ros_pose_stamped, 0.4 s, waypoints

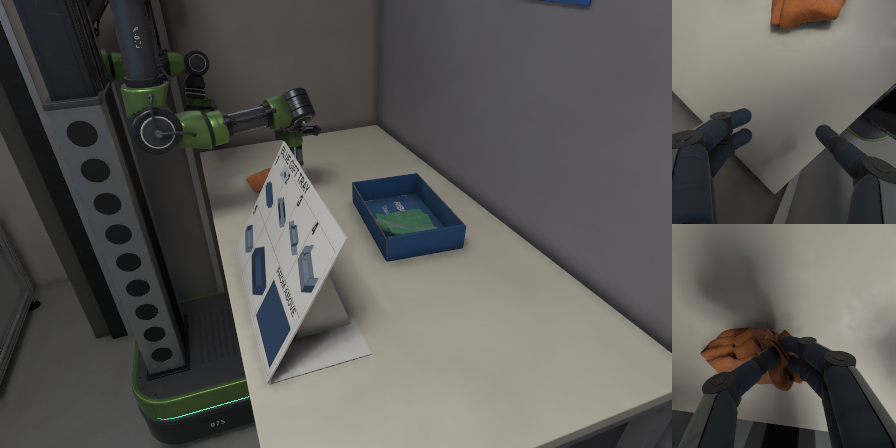R 376 -50 83, -1 16 -99, 6 -98 -16, 0, tips 0 -11 146, 12 5 147, -12 6 148. L 189 204 113, 37 4 -93, -78 -52 -34, 66, tips 0 42 146, 12 -41 146, -12 -41 147. Base. Camera 156 -1223 625, 24 81 -53, 95 -30 -4
right_pose: {position: {x: 0.3756, y: -0.0498, z: 0.0830}, orientation: {x: -0.996, y: -0.031, z: 0.005, w: 0.082}}
right_gripper: {position: 0.0000}
right_thumb: {thumb_x: 0.0000, thumb_y: -0.0112, thumb_z: 0.1460}
right_index: {index_x: 0.0115, index_y: 0.0052, index_z: 0.1469}
right_middle: {middle_x: -0.0115, middle_y: 0.0056, middle_z: 0.1477}
left_pose: {position: {x: 0.1887, y: 0.2042, z: 0.1126}, orientation: {x: -0.858, y: 0.477, z: -0.157, w: 0.109}}
left_gripper: {position: 0.0660}
left_thumb: {thumb_x: 0.0000, thumb_y: 0.0420, thumb_z: 0.1457}
left_index: {index_x: 0.0115, index_y: -0.0412, index_z: 0.1464}
left_middle: {middle_x: -0.0115, middle_y: -0.0409, middle_z: 0.1465}
base: {forward: 0.0000, left: 0.0000, turn_left: 0.000}

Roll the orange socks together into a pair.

right_pose: {position: {x: 0.3760, y: -0.0482, z: 0.0877}, orientation: {x: -0.996, y: -0.031, z: 0.004, w: 0.087}}
right_thumb: {thumb_x: 0.0000, thumb_y: 0.0091, thumb_z: 0.1362}
right_index: {index_x: 0.0115, index_y: -0.0086, index_z: 0.1402}
right_middle: {middle_x: -0.0115, middle_y: -0.0105, middle_z: 0.1397}
left_pose: {position: {x: 0.1886, y: 0.2041, z: 0.1128}, orientation: {x: -0.861, y: 0.472, z: -0.157, w: 0.108}}
left_gripper: {position: 0.0666}
left_index: {index_x: 0.0115, index_y: -0.0413, index_z: 0.1463}
left_middle: {middle_x: -0.0115, middle_y: -0.0410, middle_z: 0.1464}
base: {forward: -0.0001, left: 0.0002, turn_left: 0.000}
